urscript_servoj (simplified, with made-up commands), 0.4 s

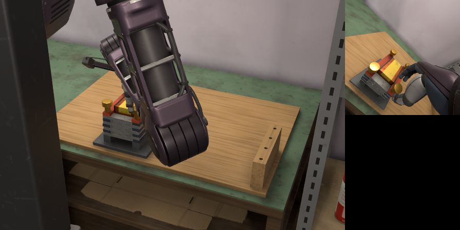R joints -11 23 -32 129 -13 -81 46, 335 -108 146, 0 1 -100, 99 -13 0, 39, tips 12 14 104, 20 64 105, 5 66 104, -8 34 51, -18 33 46. Torso joints 855. Base. Camera -607 -414 700, 84 19 -51, 23 -97 1
servoj([-0.1981, 0.4063, -0.5532, 2.2563, -0.2258, -1.4071, 0.8057])
rq_move(133)
set_thumb([0.012, 0.014, 0.104])
set_index([0.020, 0.064, 0.105])
set_middle([0.005, 0.066, 0.104])
set_ring([-0.008, 0.034, 0.051])
set_little([-0.018, 0.033, 0.046])
set_torso([0.855])
set_base([0.000, 0.000, 0.0000])

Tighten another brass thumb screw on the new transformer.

servoj([-0.2710, 0.2715, -0.4199, 2.2942, -0.2421, -1.4062, 0.6164])
rq_move(138)
set_index([0.020, 0.065, 0.105])
set_middle([0.005, 0.064, 0.106])
set_ring([-0.008, 0.033, 0.055])
set_little([-0.018, 0.033, 0.048])
set_base([0.000, 0.000, -0.0005])
